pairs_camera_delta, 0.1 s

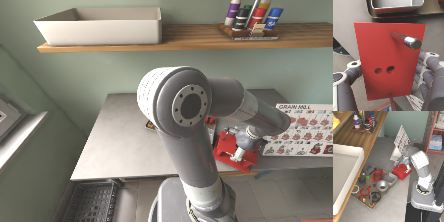R 368 190 631, 8 57 81, 49 -73 47, 111, tips 0 -62 176, 30 71 178, 0 72 177, -30 73 177. Base. Camera 1503, 0 -68 -73

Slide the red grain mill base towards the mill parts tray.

position x=-1 y=+8 z=-9 rotation rx=+0.0 ry=-0.9 rz=-0.9 grip=-16 thumb thumb_x=+0 thumb_y=+21 thumb_z=-1 index index_x=+0 index_y=-16 index_z=+1 middle middle_x=+0 middle_y=-18 middle_z=+1 ring ring_x=+0 ring_y=-19 ring_z=+2 | base forward=+0 left=+0 turn_left=+0.0
